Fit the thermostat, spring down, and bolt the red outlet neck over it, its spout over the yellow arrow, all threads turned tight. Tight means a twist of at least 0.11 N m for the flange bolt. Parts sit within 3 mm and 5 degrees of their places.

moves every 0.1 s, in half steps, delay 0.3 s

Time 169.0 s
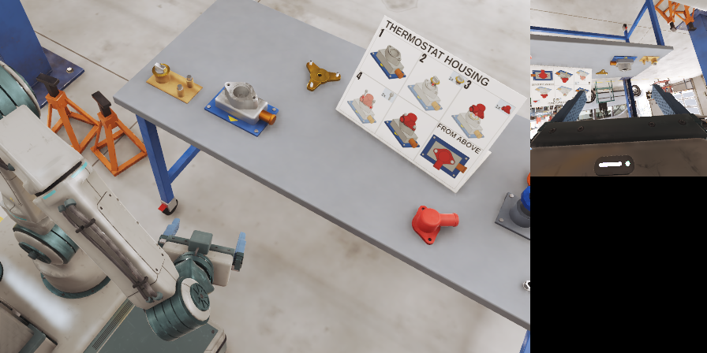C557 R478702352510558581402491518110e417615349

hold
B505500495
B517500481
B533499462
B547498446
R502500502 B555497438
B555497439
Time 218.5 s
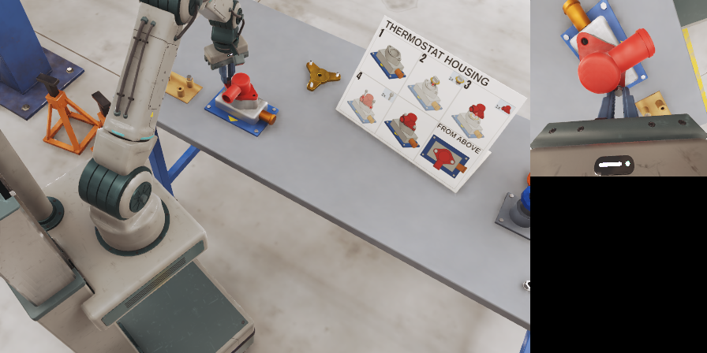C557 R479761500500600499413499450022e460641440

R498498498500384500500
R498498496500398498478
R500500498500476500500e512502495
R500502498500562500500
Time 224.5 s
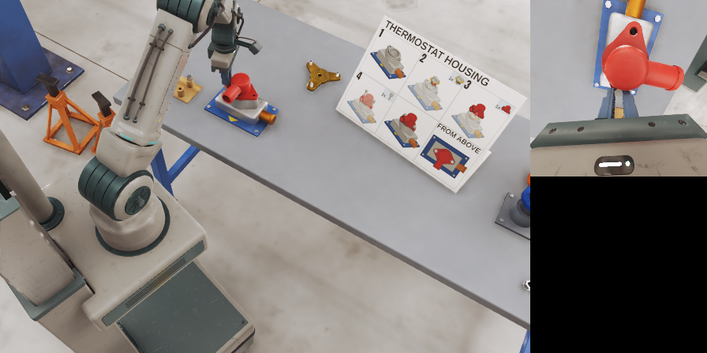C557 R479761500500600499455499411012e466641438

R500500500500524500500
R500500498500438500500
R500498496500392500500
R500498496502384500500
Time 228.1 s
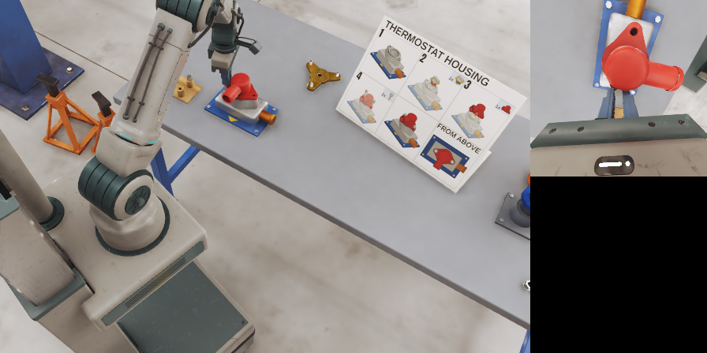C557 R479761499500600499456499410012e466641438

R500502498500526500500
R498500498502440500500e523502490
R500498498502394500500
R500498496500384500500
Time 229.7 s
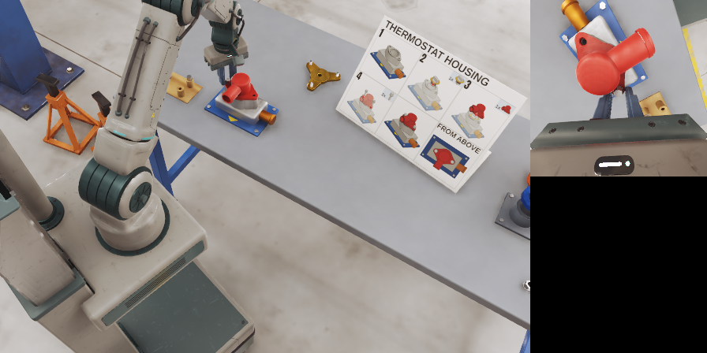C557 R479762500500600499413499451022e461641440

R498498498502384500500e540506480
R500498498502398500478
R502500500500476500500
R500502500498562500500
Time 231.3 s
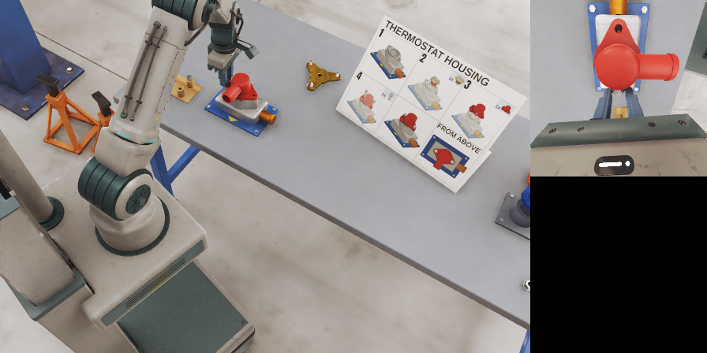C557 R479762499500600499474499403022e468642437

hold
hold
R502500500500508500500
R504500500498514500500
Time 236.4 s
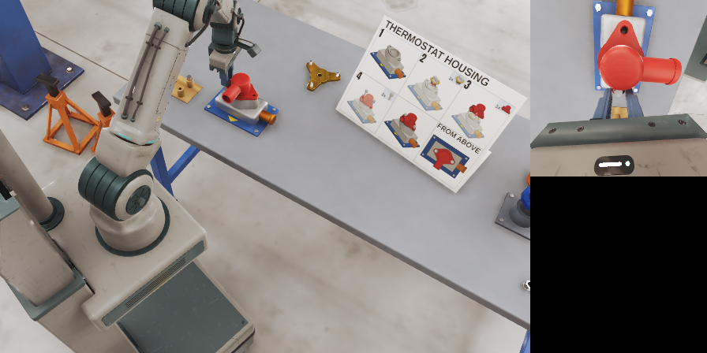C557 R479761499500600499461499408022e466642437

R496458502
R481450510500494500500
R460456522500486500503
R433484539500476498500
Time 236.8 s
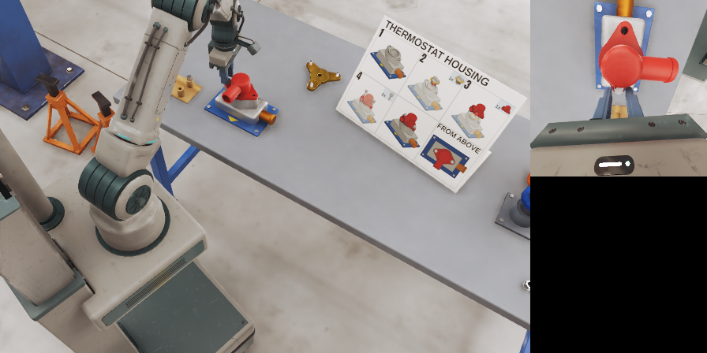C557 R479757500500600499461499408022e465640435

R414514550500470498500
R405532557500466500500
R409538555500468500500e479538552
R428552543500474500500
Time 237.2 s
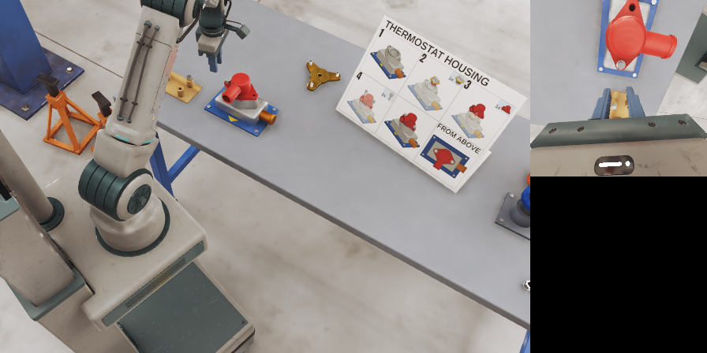C557 R467753507501600499476499403025e460639438

R453566529500482500500
R475560514
R492542505
R500520498
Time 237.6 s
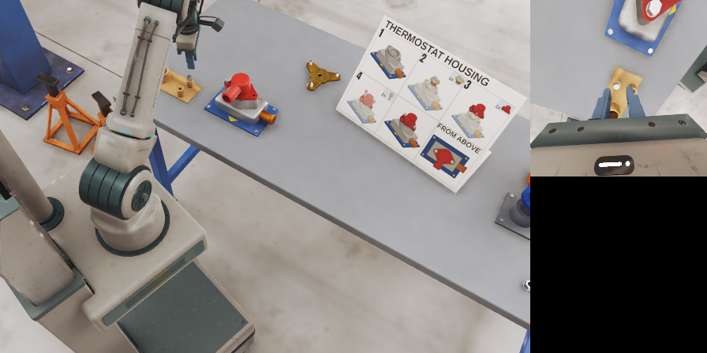C557 R452764516501600498495498400025e456648449

R502508498
R500500500
hold
R500502500
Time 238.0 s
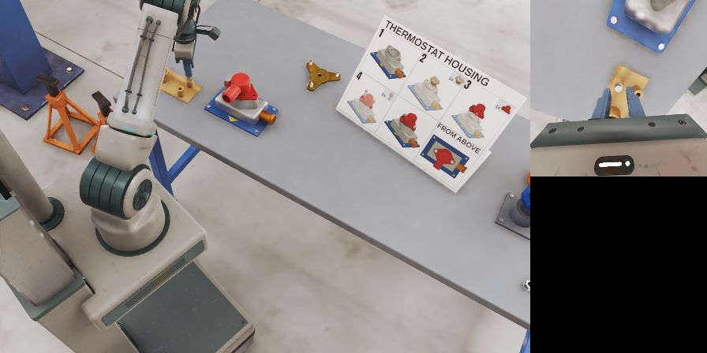C557 R451770517501600499495499400025e456651452

R500518500
R500534500
R500538502
R500528500
R500514498
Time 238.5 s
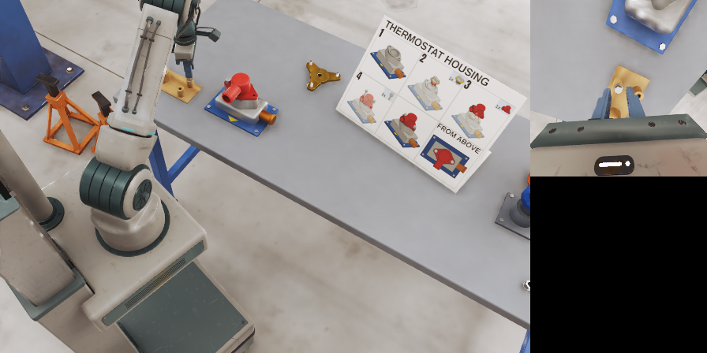C557 R451773517501600499495499400025e456653453

hold
hold
R502500500500502498475
hold
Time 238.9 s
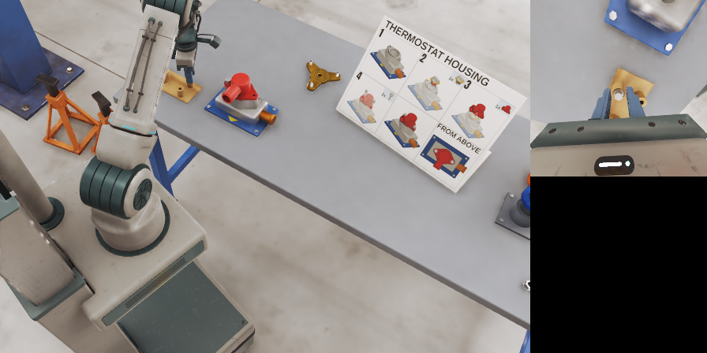C557 R451777517501600499496499400025e456655455

R500500500500500500500
hold
hold
hold
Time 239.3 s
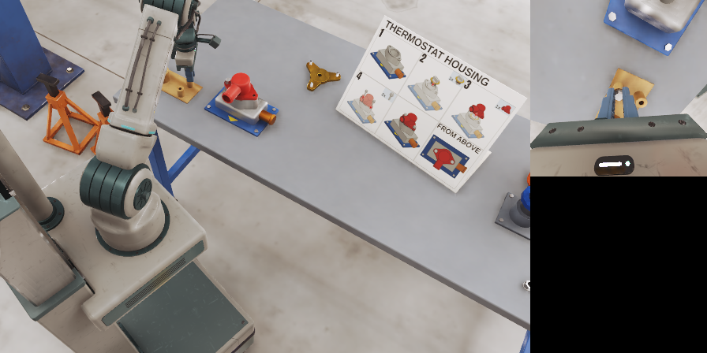C557 R451777517502600499495499400012e455655455

R500480500
R500456500
R500424500e503460468
R502404498e502452458
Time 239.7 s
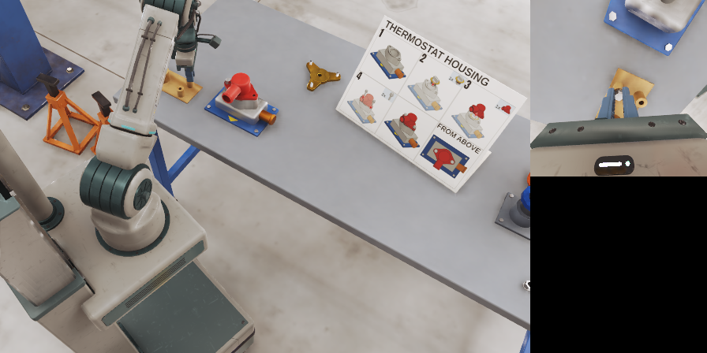C557 R451776517501600499495499400012e455655455

R506392495e499448452
R513392491500498500500e499448450
R538408476e509452447
R563430462500496500500e519460444
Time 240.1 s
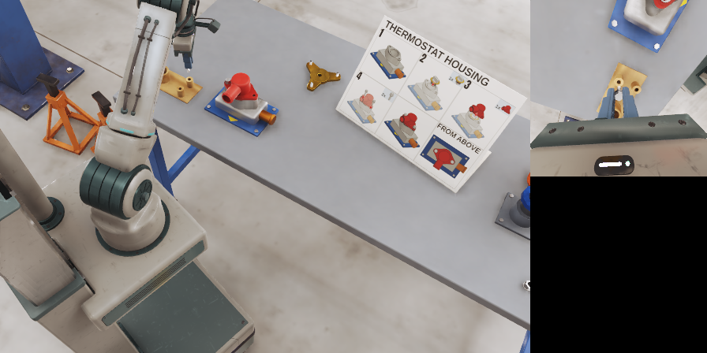C557 R451757517501600499495499400012e455645447

R584460450498494500500e529470447
R593482445498494500500e534478453
R597494442498494500500e536484456
R597496442500494500500e534486457
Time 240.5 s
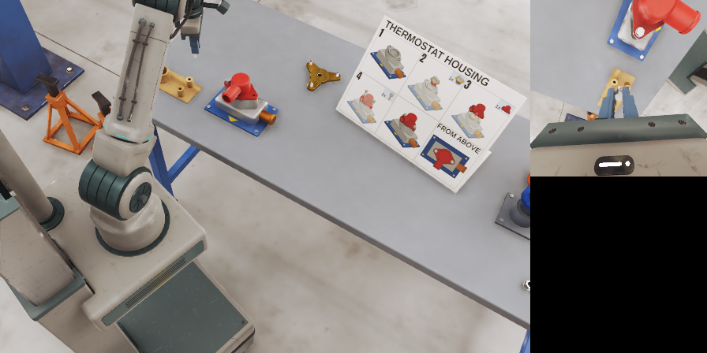C557 R463742510501600499498499400012e458636435

R595494443500494498500e534488457
R595496443500494498500
R591502447500494500500
R582512452500496500500
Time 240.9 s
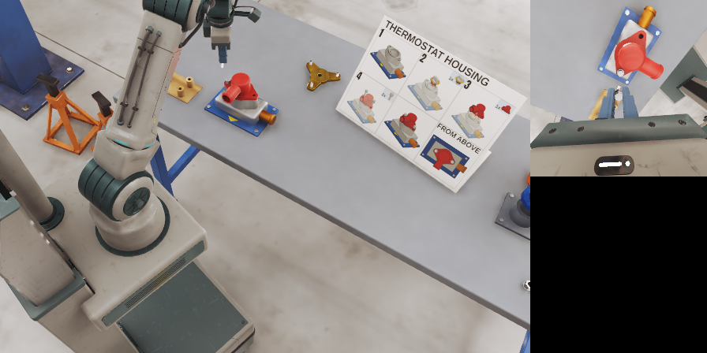C557 R482741497501600499502499400012e466633426

R553534467
R527552483
R508554497
R502542500
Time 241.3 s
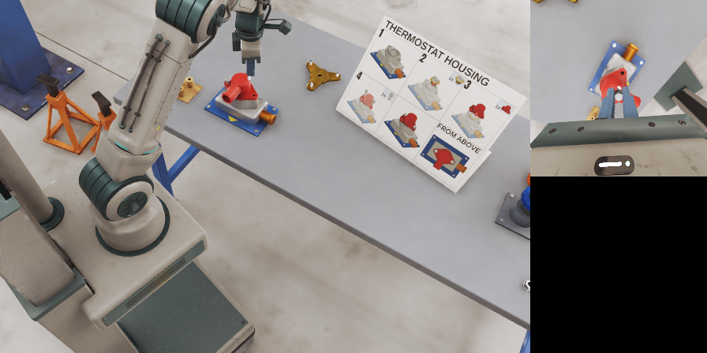C557 R498744488501600499505499400012e472634421

R500522500500498500500
hold
hold
hold
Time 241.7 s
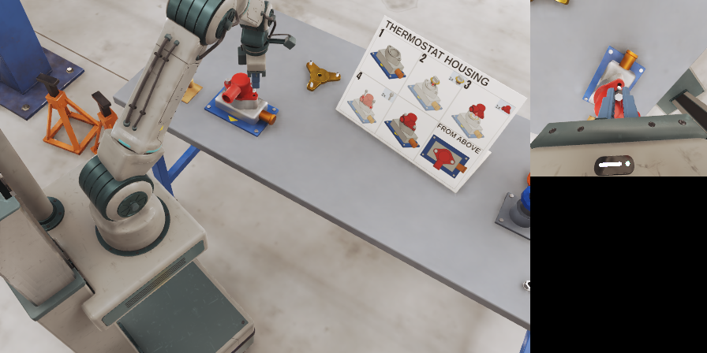C557 R499753487501600499506499400012e475637424

hold
R500504500
R500508500
R500512498502500502500
R500512498
R500512500
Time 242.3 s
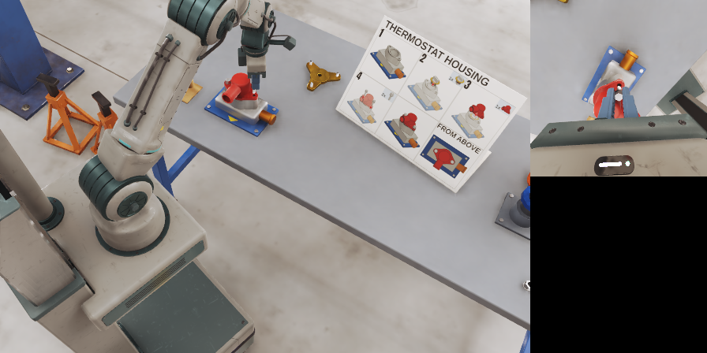C557 R499753487501600499506499400012e475638424

R500512500
R500512500
R502512500
R500512500
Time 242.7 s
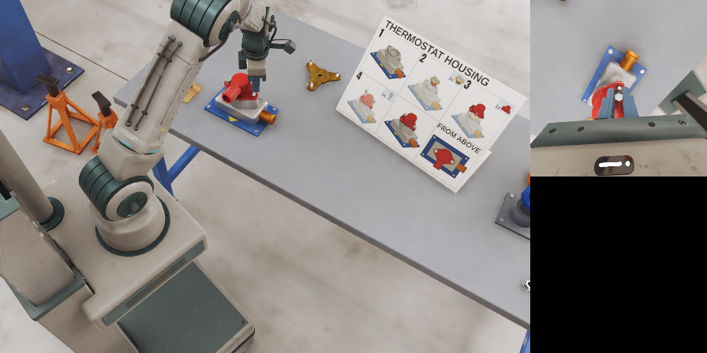C557 R499756487500600500506500400012e476639425

R500512500
R500510500
R500510500
R500508500
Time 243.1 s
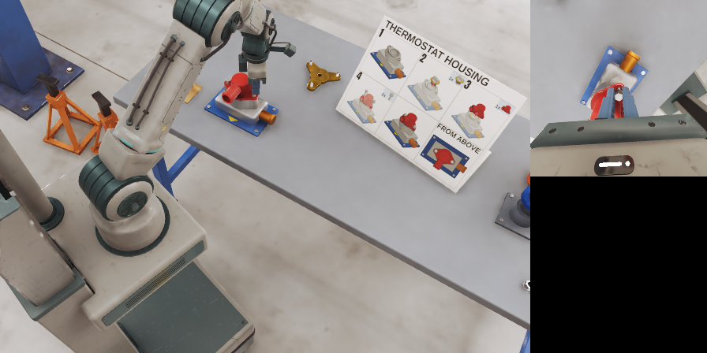C557 R499758487500600500506500400012e477640426

hold
hold
R500502498500548500500
R500502496500594502500e475494514
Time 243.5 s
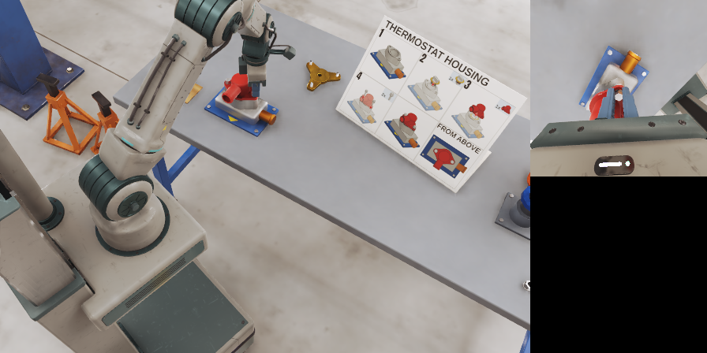C557 R500760487500600500506500400012e478640427

R497504494498616502500
R498504496500616502500
R498504496500618500500
R498504496500604500510e473498517
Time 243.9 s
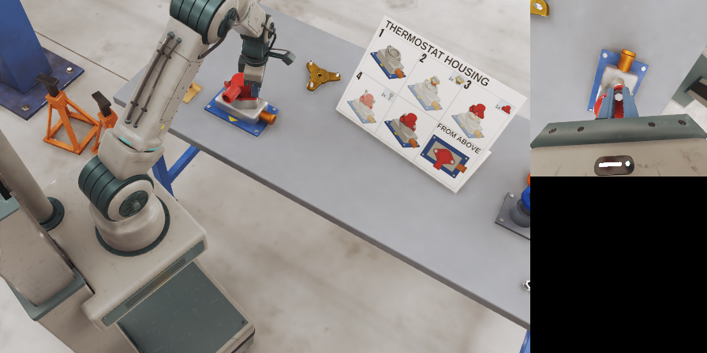C557 R499760487500600500465500406012e473639429

R500504498500526500500
R502504502500440500500
R502500504500392500500
R500498504500384500500
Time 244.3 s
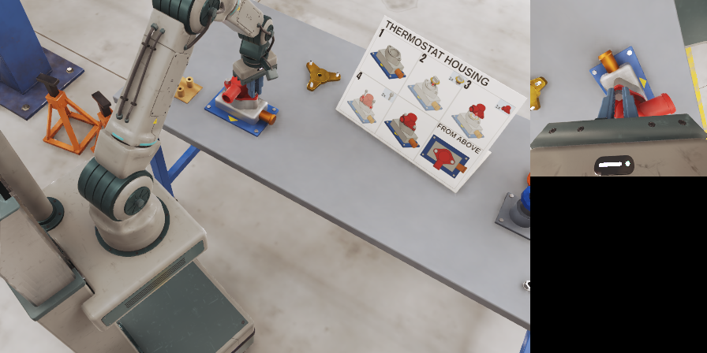C557 R499760486501600499411500455022e468639432

R500498502500384498500
R502498502500398498478
R500500500500476500500
R500500496500562502500e489496507
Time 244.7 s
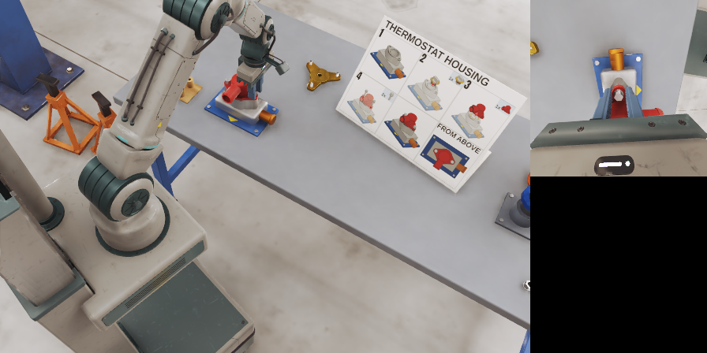C557 R499761487500600499464499407022e475640428

R497502494500608502500
R497502494500618502500
R498502496498618500500
R498502496498604500510
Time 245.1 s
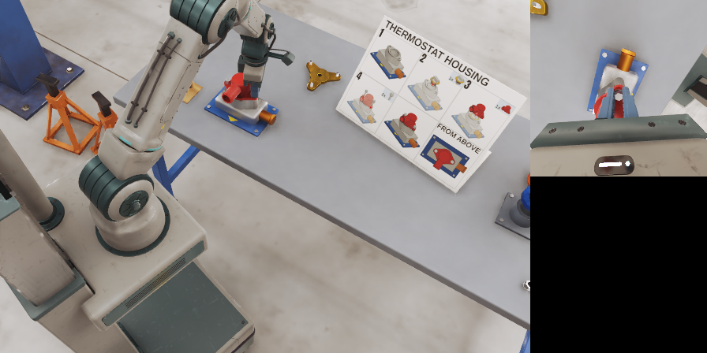C557 R499760487500600500465500406012e474639429

R500502498500526500500
R502500500500440500500e525504486
R504498502500394500500
R504498504500384500500
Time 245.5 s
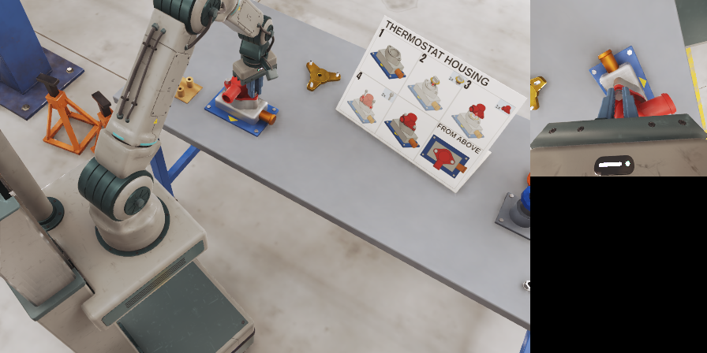C557 R499760486500600499411500455022e467639433

R500500504500382498500
R500500502500398498478
R500500500500476500500
R500500498500562502500e487496507
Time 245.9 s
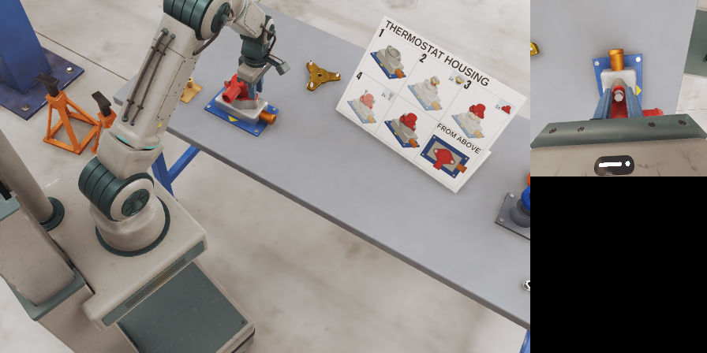C557 R499760487500600499464499407022e475640428

R497500494500608502500
R497502494500618502500
R496502496500620500500
R496502496498604500510e470496519
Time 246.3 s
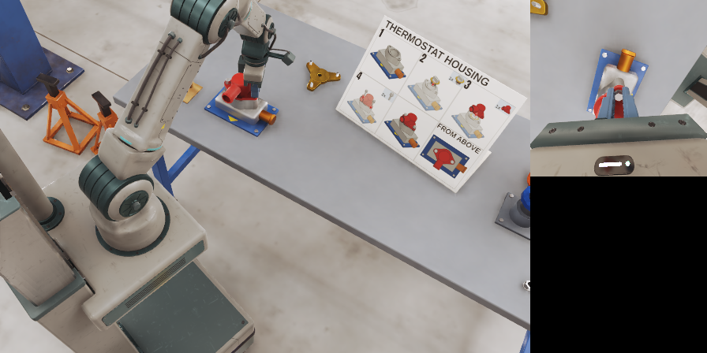C557 R499760487500600499465500406012e473640429

R498502498498526500500
R502500500500440500500
R504498502500392500500
R504498504500384498500
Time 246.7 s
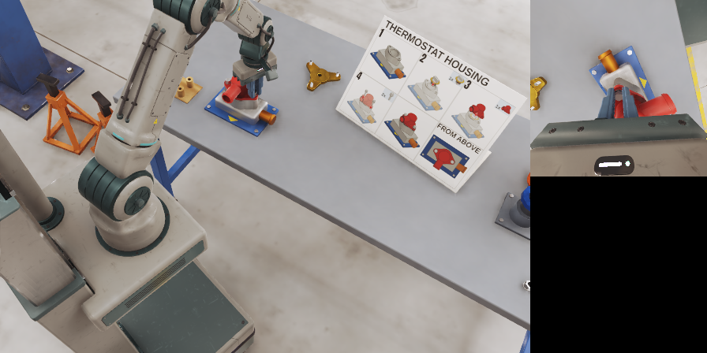C557 R498761486500600499411500455022e468639432

R502500504500384498500
R502500502500398500478e536510478
R500500500500476502500
R500500498500562502500
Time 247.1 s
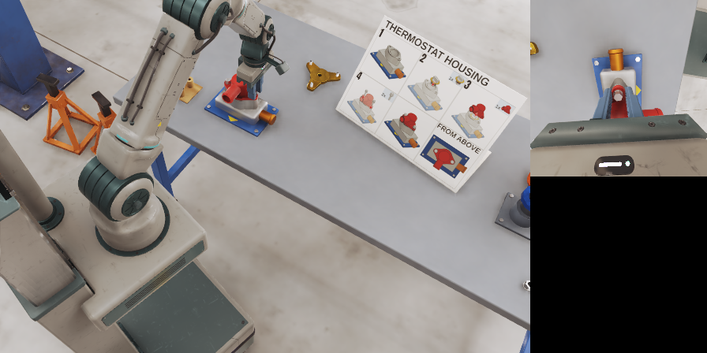C557 R499761487501600499464499407022e474640429

R497500494500608500500
R497502494500618500500
R496502496500620502500e466494519
R496502496500604502510
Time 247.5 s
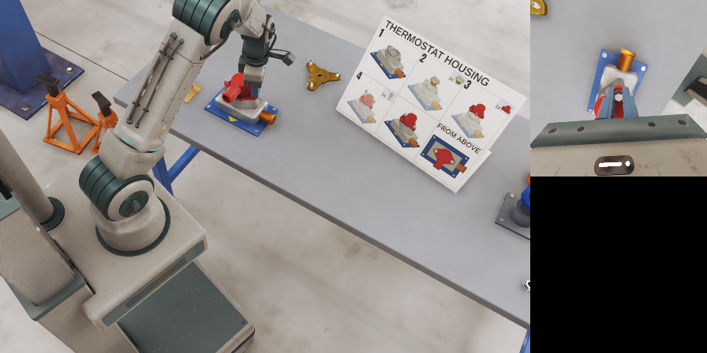C557 R499761487500600499475499403012e475640428

R498502498500526500500
R502500500500440498500
R504498502500394498500
R504498504500384500500e542508478
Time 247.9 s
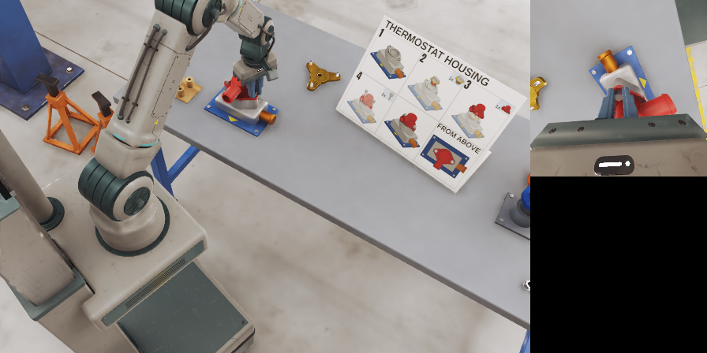C557 R499761486500600500411500455022e468639432

R500500504500382500500
R502500502500398500478
R500500500500476500500
R498500498500562500500
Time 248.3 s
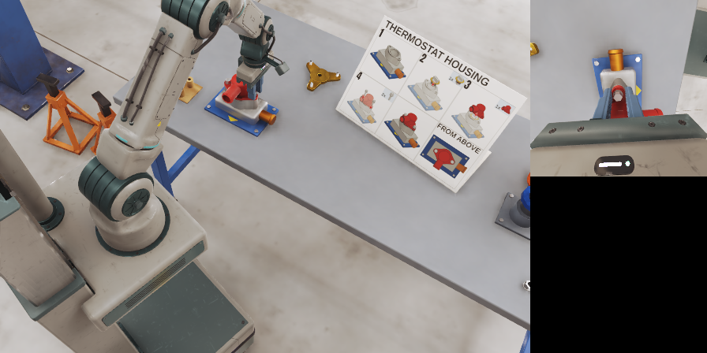C557 R499761487500600499464500407022e475640428

R497500494500608500500e469492517
R495502494500618502500
R495502494500620502500
R496502496498604502510
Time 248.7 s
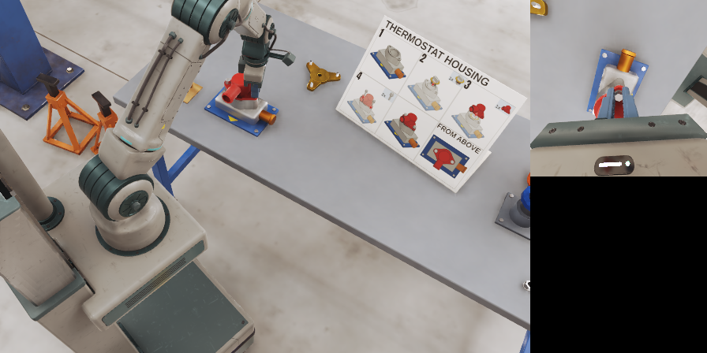C557 R499761487500600500465500406012e473640429

R498502498498526500500
R502500502500442500500
R504498502500394500500
R504498502500384498500e540508476
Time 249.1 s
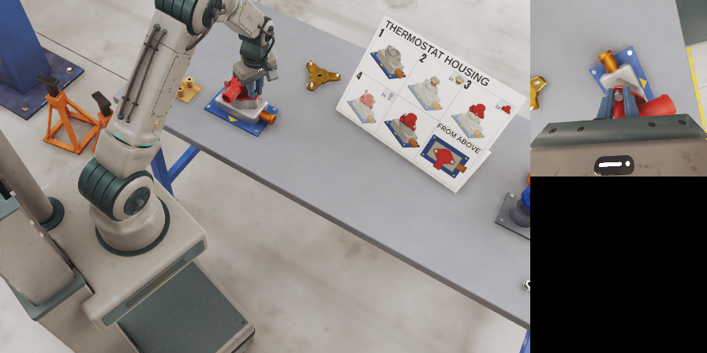C557 R499761486500600499411500454022e468639432

R502498504502384498500
R500498502500400500478
R500500500500476500500
R497502494498560502500
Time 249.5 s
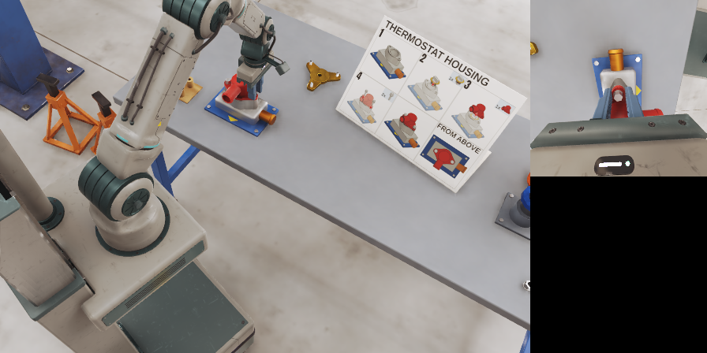C557 R499761486500600499455499411022e473640429

R497502494500608502500
R497502494500620502500
R495504494500620502500e466494521
R496504496498604502510
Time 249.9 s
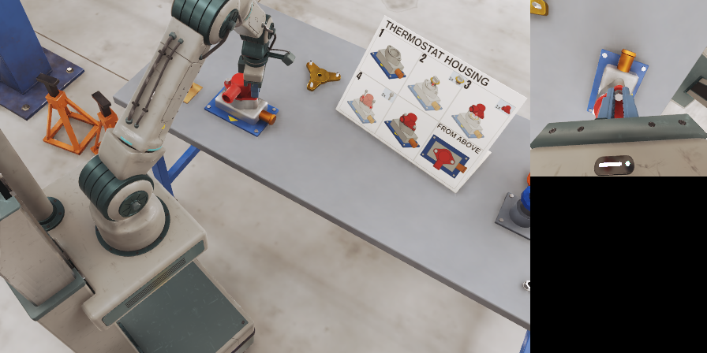C557 R499761487500600500475500403012e475640428

R498504498498526500500
R502500502500440498500
R504498502500394498500e536506476
R504498502500384500500
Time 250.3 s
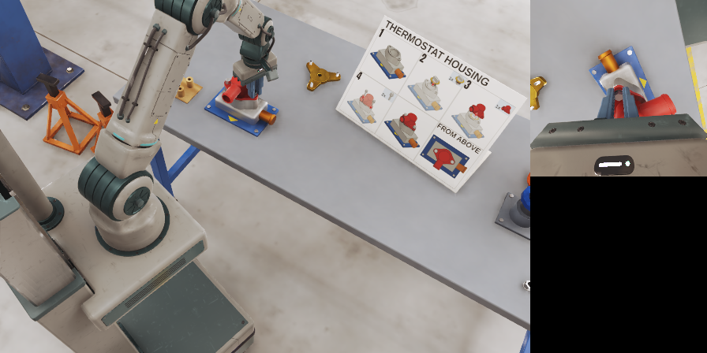C557 R499761486500600499411500455022e468639433

R502500504500384500500
R500498504500390500500
R500498502500430500500
R500500502500472500500
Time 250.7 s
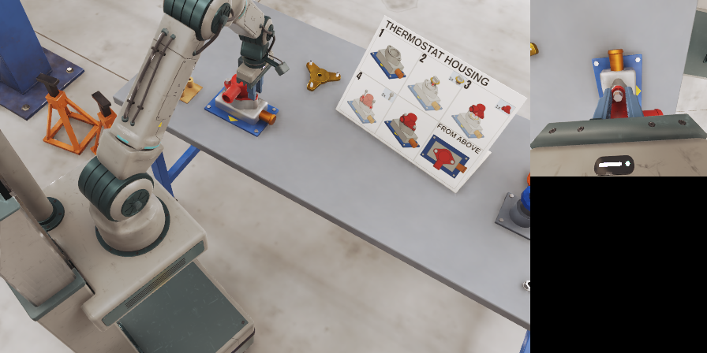C557 R499761486500600499464499407022e475640428

hold
hold
R500500498500548500478
R500500498500594502500
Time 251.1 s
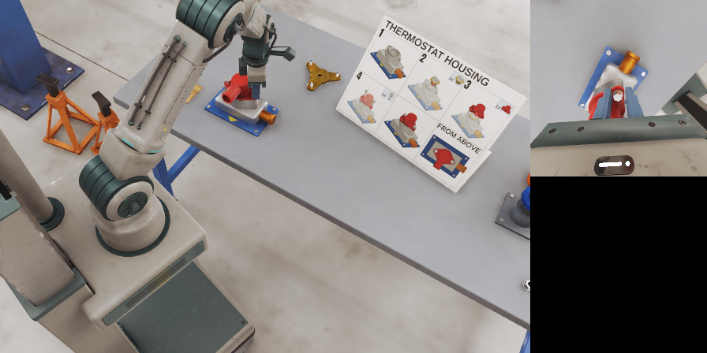C557 R499761487500600499506499400022e478641427

R496500498500616502500e468490519
R495500494500618500500
R496500496500618500500
R496500496500602500510
